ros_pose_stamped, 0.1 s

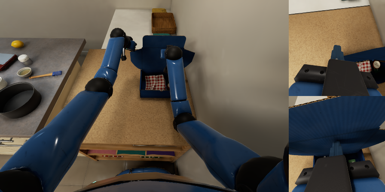R 780 -176 254, 82 -5 -57, -6 -100 0, 0. L 857 36 236, 58 -28 -76, -43 -90 0, 0. Base. Head -3 54. Camera 103 -4 752, 58 -3 -81, -5 -100 0
right_pose: {position: {x: 0.7798, y: -0.1760, z: 0.2539}, orientation: {x: 0.887, y: -0.026, z: 0.461, w: 0.015}}
right_gripper: {position: 0.0000}
left_pose: {position: {x: 0.8567, y: 0.0361, z: 0.2357}, orientation: {x: 0.916, y: -0.208, z: 0.336, w: 0.075}}
left_gripper: {position: 0.0000}
base: {forward: 0.0000, left: 0.0000, turn_left: 0.000}
head: {pan: -0.049, tilt: 0.950}

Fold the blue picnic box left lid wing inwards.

left_pose: {position: {x: 0.8501, y: 0.0374, z: 0.2351}, orientation: {x: 0.915, y: -0.208, z: 0.336, w: 0.074}}
base: {forward: 0.0000, left: 0.0001, turn_left: 0.000}
